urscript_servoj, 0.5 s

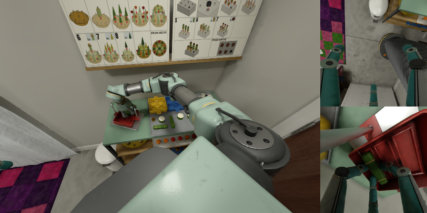R joints 75 25 -92 79 -148 100 141, 597 -183 44, 18 -20 -96, 41 91 -11, 28, tips 0 -22 145, 21 12 147, -18 9 145. L joints 112 61 -86 124 -114 129 -60, 369 288 336, 0 0 -100, 19 -98 0, 142, tips 0 82 147, 71 -41 147, -71 -41 147. Torso joints 400. Base. Head -39 48. Camera 87 -49 633, 52 -42 -74, -63 -78 0
servoj([1.3051, 0.4336, -1.6079, 1.3766, -2.5887, 1.7430, 2.4555]) # right
rq_move(204) # right
set_thumb([0.000, -0.022, 0.145]) # right
set_index([0.021, 0.012, 0.147]) # right
set_middle([-0.018, 0.009, 0.145]) # right
servoj([1.9488, 1.0649, -1.4974, 2.1629, -1.9950, 2.2491, -1.0403]) # left
rq_move(0) # left
set_thumb([0.000, 0.082, 0.147]) # left
set_index([0.071, -0.041, 0.147]) # left
set_middle([-0.071, -0.041, 0.147]) # left
set_torso([0.400])
set_base([0.000, 0.000, 0.0000])
set_head([-0.6835, 0.8375])

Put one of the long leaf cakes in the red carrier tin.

servoj([1.3046, 0.4172, -1.6077, 1.3307, -2.5630, 1.7450, 2.4196]) # right
rq_move(186) # right
set_thumb([0.000, -0.029, 0.146]) # right
set_index([0.027, 0.016, 0.147]) # right
set_middle([-0.024, 0.012, 0.145]) # right
servoj([1.9482, 1.0638, -1.4982, 2.1608, -1.9956, 2.2489, -1.0411]) # left
set_base([0.000, 0.000, 0.0002])
